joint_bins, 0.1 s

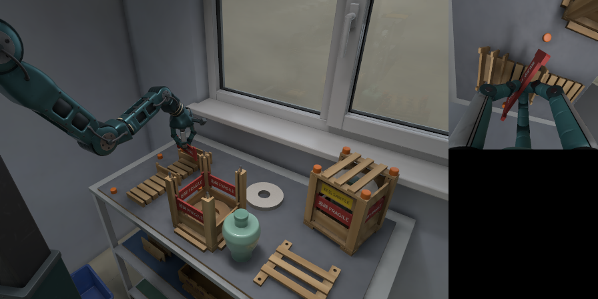R joints 24 24 80 -12 -66 -161, 534 -223 164, 1 0 -100, -75 66 -1, 1, tips 0 -13 152, 6 3 149, -6 3 149. Torso joints 823. Base. Camera -435 -560 775, 83 15 -53, 16 -99 -4

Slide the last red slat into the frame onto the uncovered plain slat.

134 131 137 126 117 129 23 128 129 127 128 128 128 128 128 128 128 128 128 128
